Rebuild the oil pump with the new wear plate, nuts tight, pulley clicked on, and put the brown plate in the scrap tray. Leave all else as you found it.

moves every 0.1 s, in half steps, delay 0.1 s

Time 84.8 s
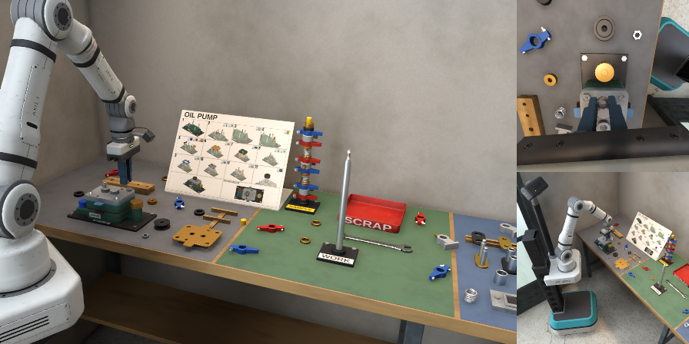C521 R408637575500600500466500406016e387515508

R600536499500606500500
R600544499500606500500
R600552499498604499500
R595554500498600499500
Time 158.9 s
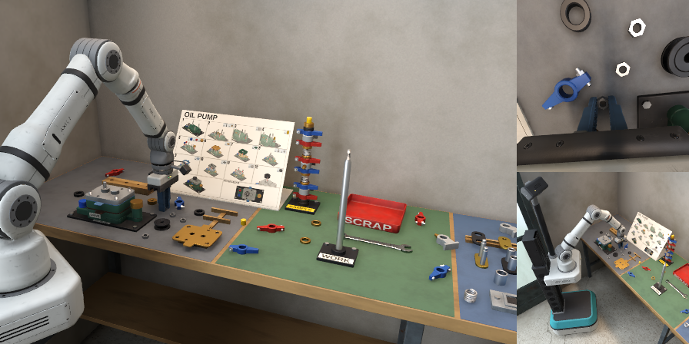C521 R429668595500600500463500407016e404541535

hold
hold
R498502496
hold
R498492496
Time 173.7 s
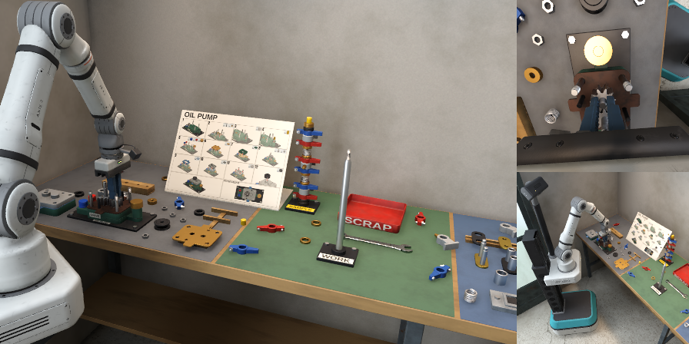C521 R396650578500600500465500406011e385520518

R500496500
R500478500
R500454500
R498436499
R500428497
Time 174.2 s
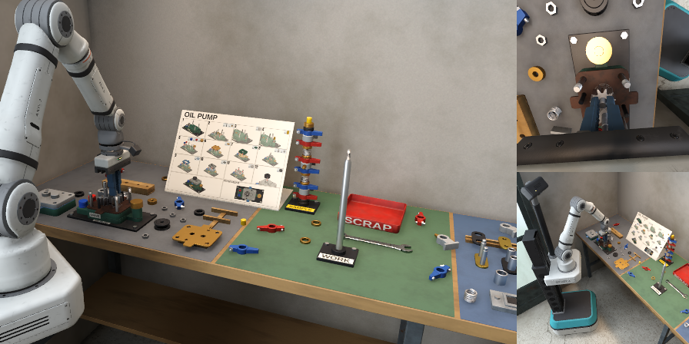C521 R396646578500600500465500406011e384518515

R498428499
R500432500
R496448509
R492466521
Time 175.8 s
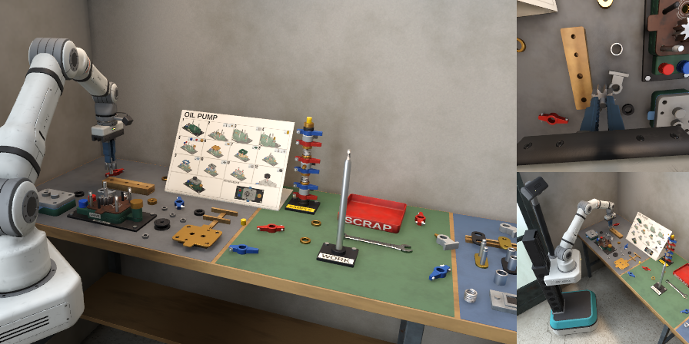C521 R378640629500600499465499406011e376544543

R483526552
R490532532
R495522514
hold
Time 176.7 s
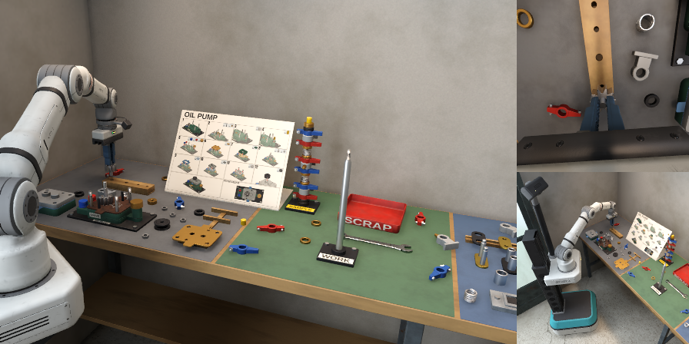C521 R374647642500600500465500406011e374559552

R502524504
R502522501
R501518498
R498520499
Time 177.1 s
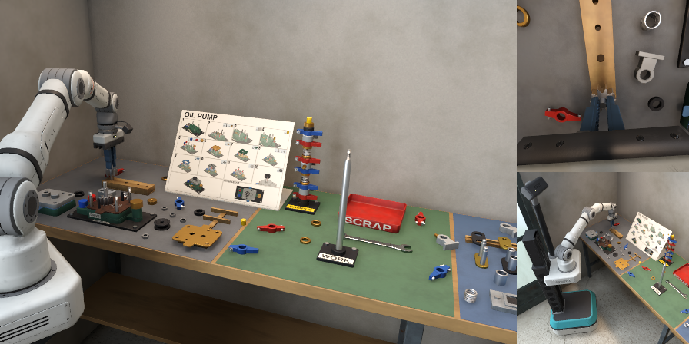C521 R374651642500600500465500406011e374562554

R500522500
R500520500
hold
R500502500
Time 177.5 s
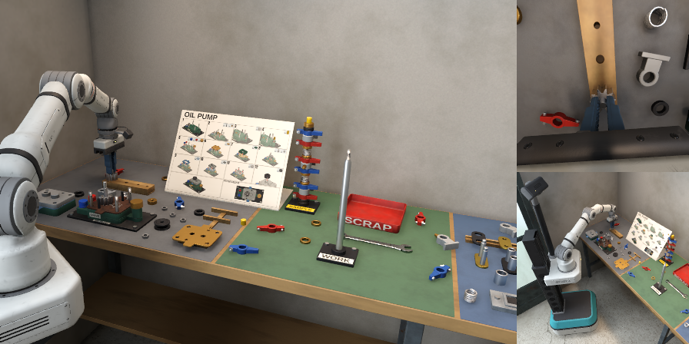C521 R374656642500600500465500406011e374564555

hold
hold
R500502500500500500513
hold
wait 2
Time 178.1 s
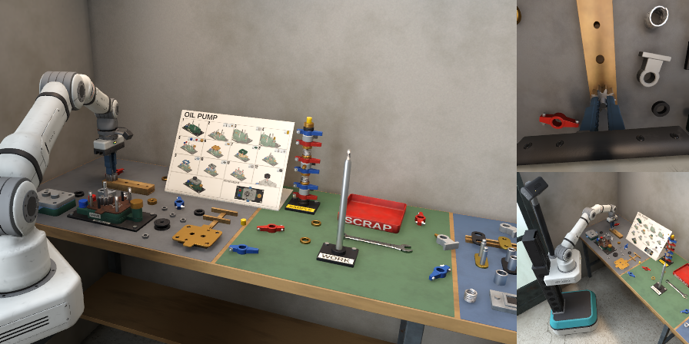C521 R374656642500600500465500406016e374564555

hold
hold
R500488500
R500470500
R501454496
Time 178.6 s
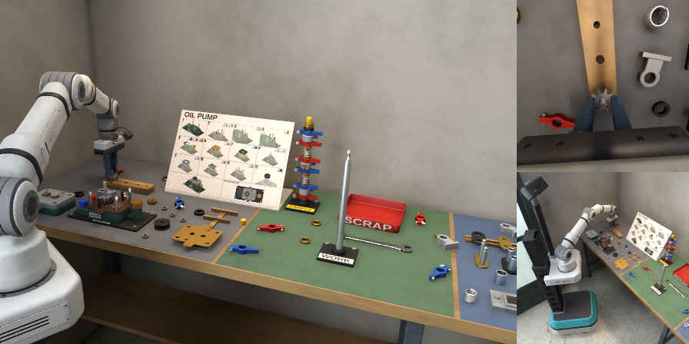C521 R374656642500600500465500406024e374563555

R502454487
R505462472
R510472454
R516478431
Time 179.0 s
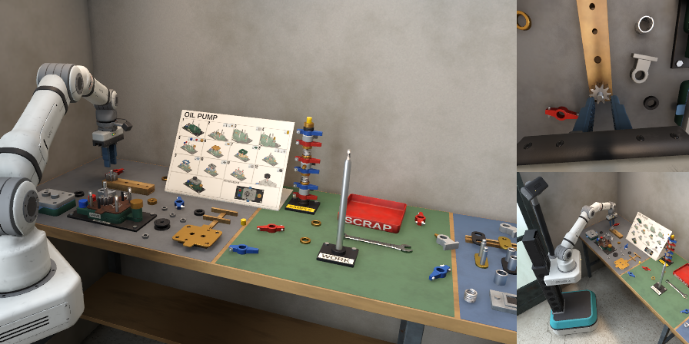C521 R375647639500600500465500406024e374556551

R520480412
R522476398
R524474392
R524474392
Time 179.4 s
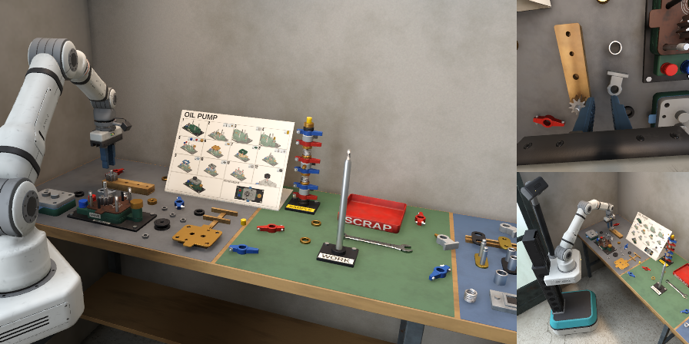C521 R378642623500600500465500406024e376539540

R524474392
R523474394
R524476395
R520478404
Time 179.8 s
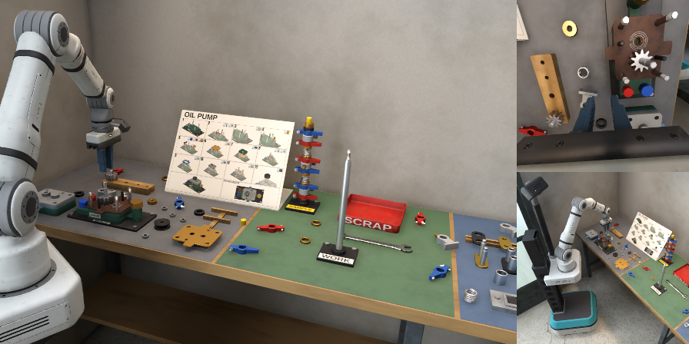C521 R383637600500600501465500406024e378524524

R517482419
R512494440498500499500
R509514462
R505520482
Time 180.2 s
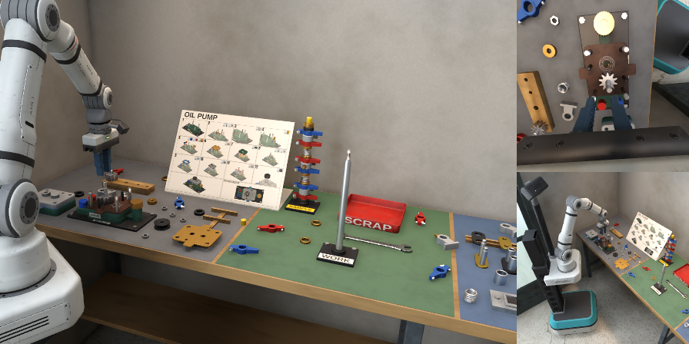C521 R387633583500600501465501406024e379515511

R502512494
hold
hold
R500516500
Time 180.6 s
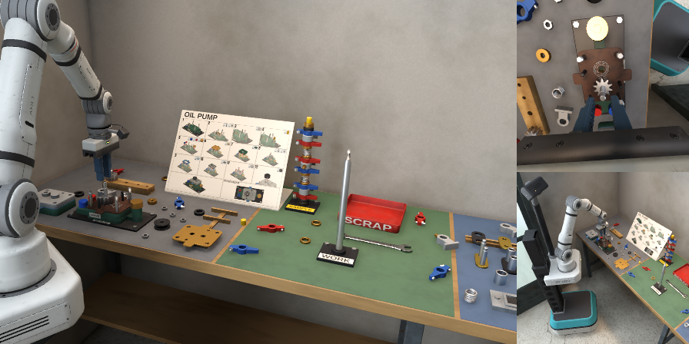C521 R388636581500600500465500406024e380515511

R500532500
R502542501
R502542501
R501536498
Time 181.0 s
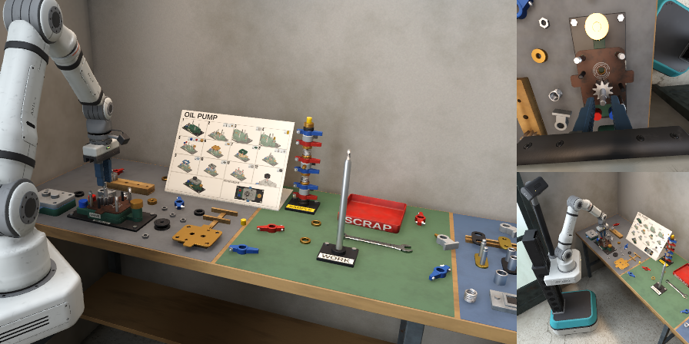C521 R388641581500600500465500406024e380517514

R501530498
R500516500
hold
hold
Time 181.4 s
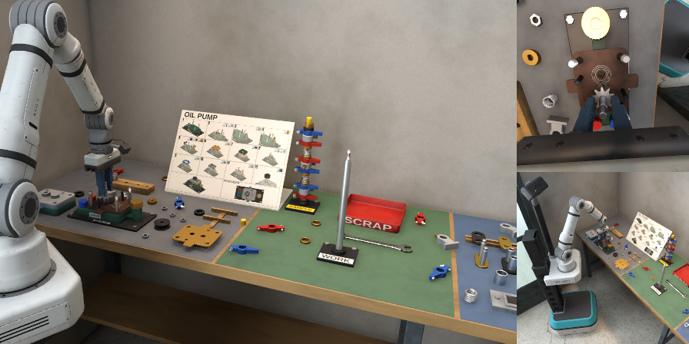C521 R388648581500600500465500406024e381520518

hold
hold
R500500500500500500476
hold
hold
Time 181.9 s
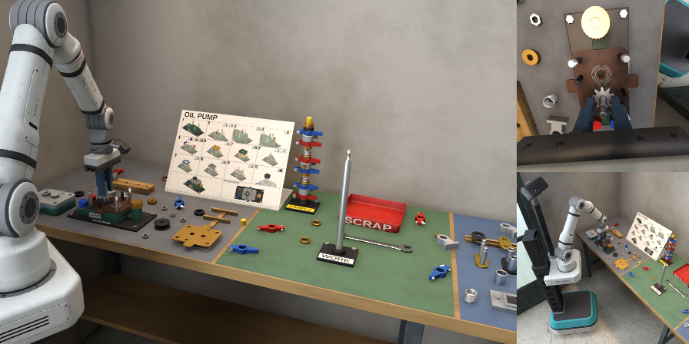C521 R388648581500600500465500406024e380520518

hold
hold
hold
R500496500
R500480500
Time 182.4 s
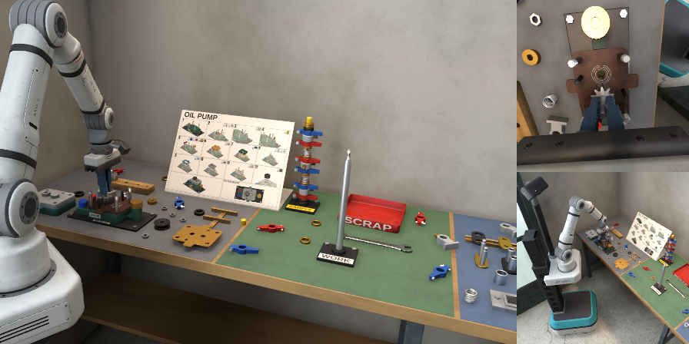C521 R388648581500600500465500406011e380520518

R500460500
R500444500
R500436500
R498432499
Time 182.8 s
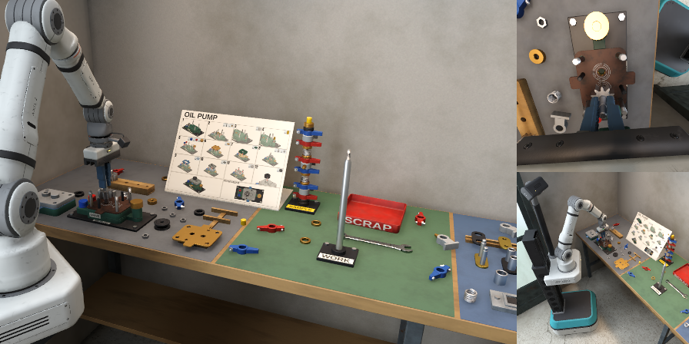C521 R388641581500600500465500406011e380517514

R498432499
R499440504
R500456510
R502480526
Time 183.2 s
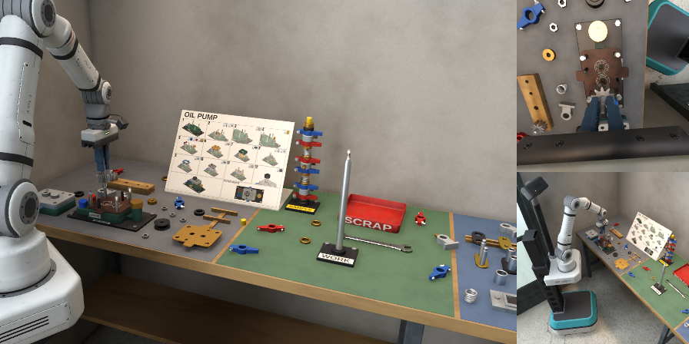C521 R388628581500600500465500406011e379513506

R501500544
R500516566
R502524584
R501528596
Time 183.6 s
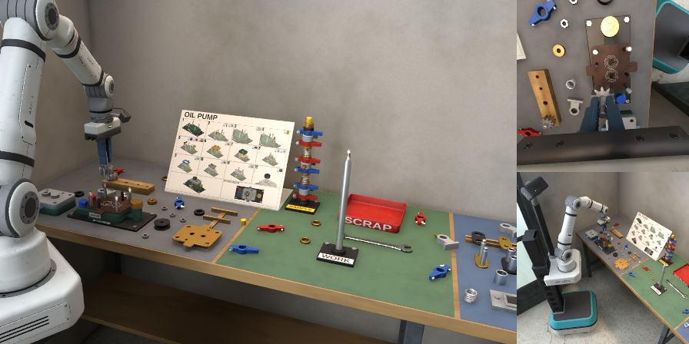C521 R388627590500600500465500406011e379516512

R501530600
R501530603
R501528603
R501528603
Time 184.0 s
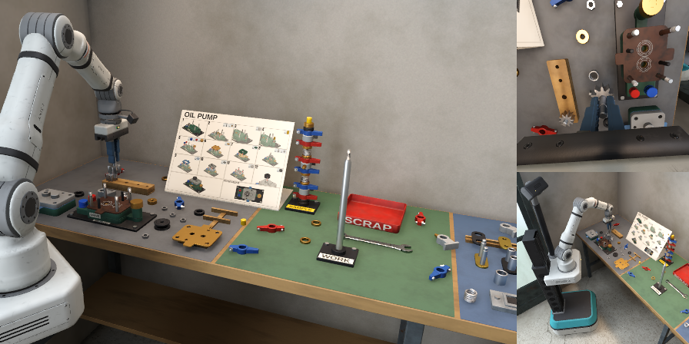C521 R388633610500600499465499406011e380528529

R500528598
R500526583
R502522567
R501524544
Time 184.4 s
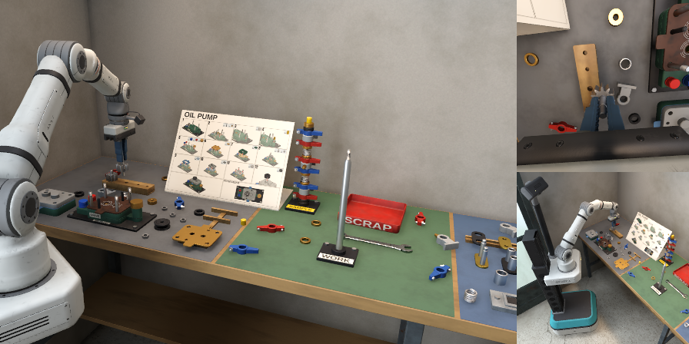C521 R389639630500600499465499406011e381545544

R499528526
R499520512
hold
R501498498
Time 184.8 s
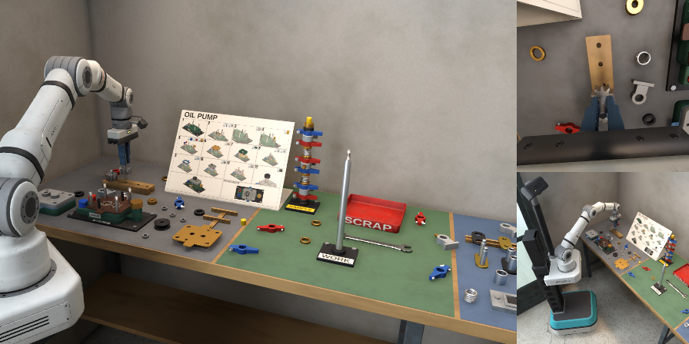C521 R389645637500600500465500406011e381553549

hold
R501500498
R501510498
R503522500
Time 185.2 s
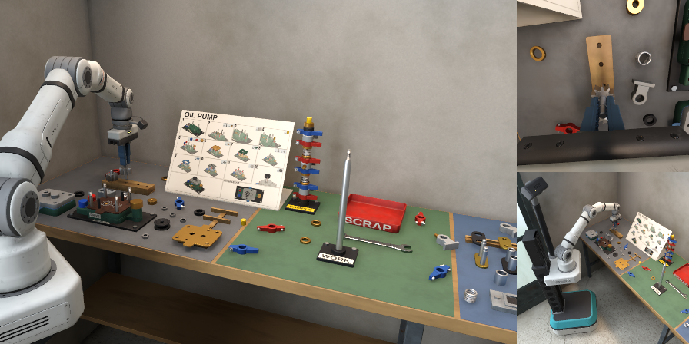C521 R389645637500600500465500406011e381553549

R503528500
R500528500
R500526500
R500526500
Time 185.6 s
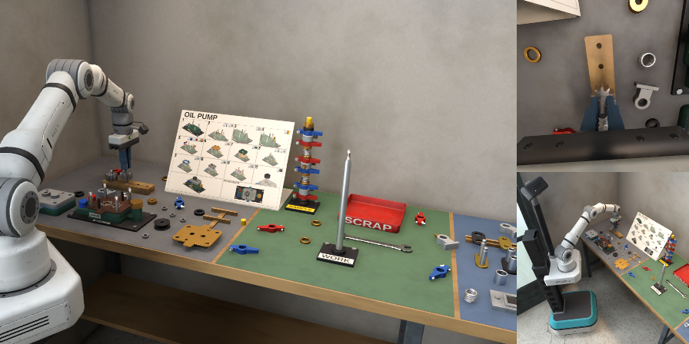C521 R389650636500600500465500406011e382555550

R500514500
hold
hold
R501502498500500500540
R501500498500500500540
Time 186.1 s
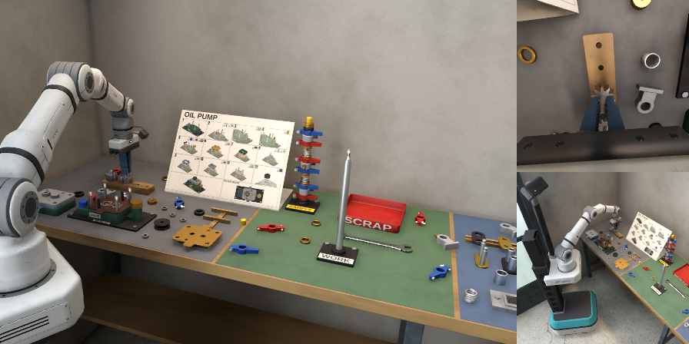C521 R389653637500600500465500406011e381557551

R501500498500500500540
R500494500500500500540
R500478500500500500540
R500462500500500500540
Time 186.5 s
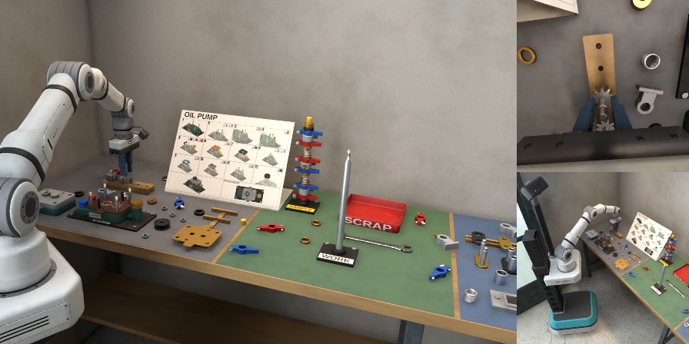C521 R389653636500600500465500406029e382556551

R500446500500500500540
R500440497500500500540
R498448489500500500540
R497464476500500500540
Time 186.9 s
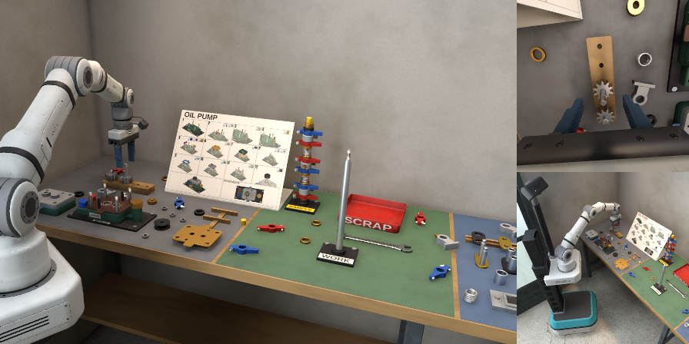C521 R389643636500600500465500406065e381552549

R498482454500500500536
R497492432
R495496409
R493498395
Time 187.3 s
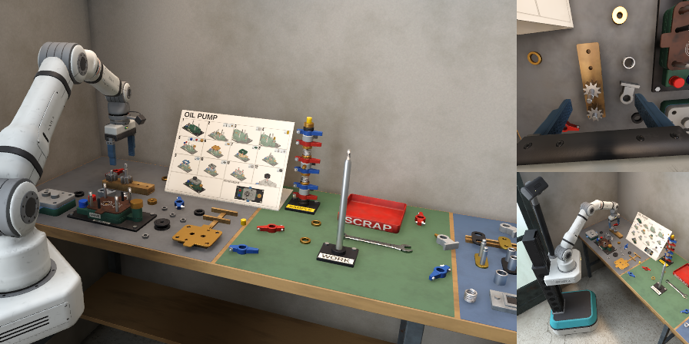C521 R389639628500600500465500406101e381542542

R493498388
R494498386
R494498386
R494498391
